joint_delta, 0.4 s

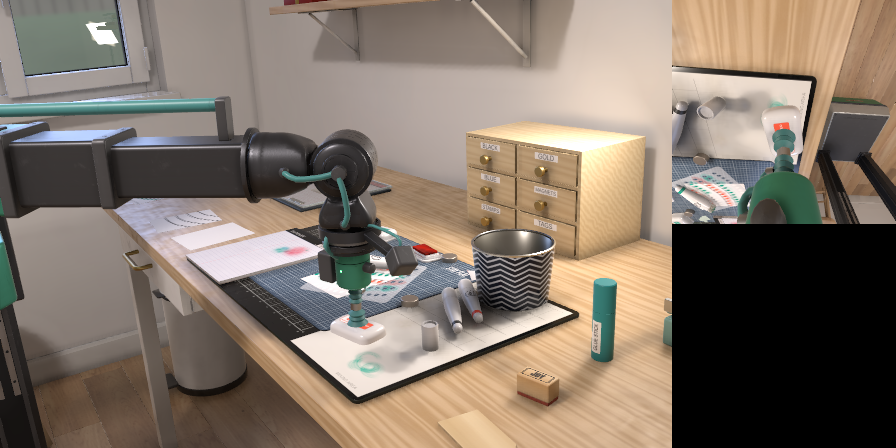R joints -51 88 95 133 0 -88 34, 493 552 64, 0 0 -100, 30 -95 0, 0. Torso joints 539. Camera 1117 198 415, -84 45 -30, 50 87 -8

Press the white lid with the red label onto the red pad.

R427521512511503478628500
